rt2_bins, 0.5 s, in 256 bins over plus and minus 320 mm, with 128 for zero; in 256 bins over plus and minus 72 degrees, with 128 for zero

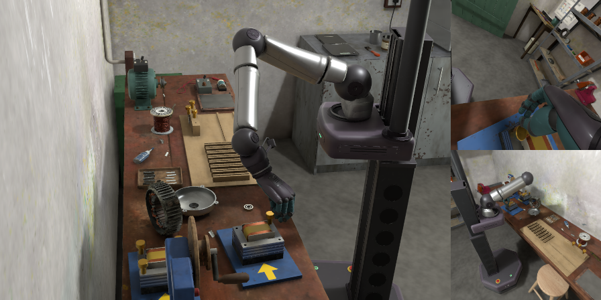R 285 343 110, 0 0 -100, -86 51 0, 0, tips 15 40 124, 24 56 125, 7 55 125, -10 40 66, -22 39 59. Base. Camera 387 1650 994, 4 -89 -46, -100 -5 2

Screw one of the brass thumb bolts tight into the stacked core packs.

0 131 127 136 128 128 128 137 128 120 128 128 133 128 128 133 128 128 128 128 128 128 128 128 128 128
